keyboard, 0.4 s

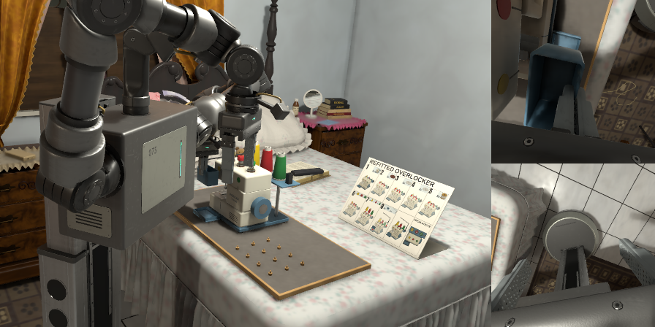R 6 306 922, 0 100 0, -34 0 -94, 110. L -130 625 1809, 0 100 -1, -83 -1 -56, 2. Base. Camera 1529, 2 30 95, 100 -7 0

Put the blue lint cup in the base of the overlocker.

L> f88 x2
